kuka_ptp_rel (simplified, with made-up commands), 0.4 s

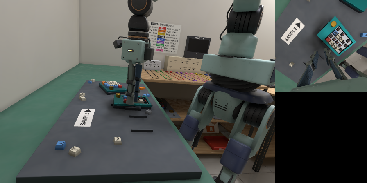R joints -21 45 -36 111 42 39 11, 485 -57 80, 0 0 -100, -80 -60 0, 26. Torso joints 409. Camera 748 374 253, -52 -80 -29, -85 52 10

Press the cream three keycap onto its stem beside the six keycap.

PTP_REL {A1 -10.39, A2 8.82, A3 -6.10, A4 -13.27, A5 4.76, A6 9.59, A7 40.01}
